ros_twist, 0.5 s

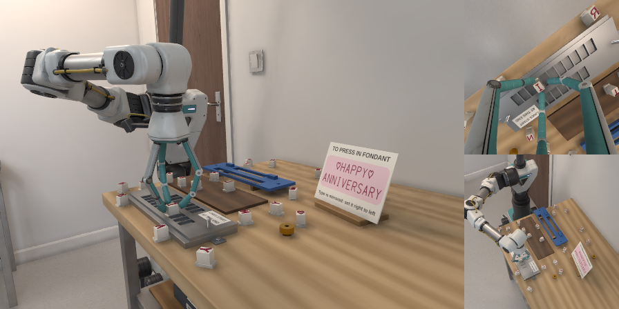R 661 -268 40, -13 0 -99, -44 89 6, 31, tips 0 -23 199, 18 10 198, -19 12 199. Camera 1302 -502 268, -84 52 -19, 53 85 -4

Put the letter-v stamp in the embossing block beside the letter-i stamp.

twist: {linear: {x: 0.054, y: -0.033, z: 0.063}, angular: {x: 0.02, y: -0.06, z: -0.63}}
gripper: {position: 0.034}
thumb: {thumb_x: 0.000, thumb_y: 0.000, thumb_z: 0.000}
index: {index_x: 0.002, index_y: 0.001, index_z: 0.000}
middle: {middle_x: 0.000, middle_y: 0.000, middle_z: 0.000}
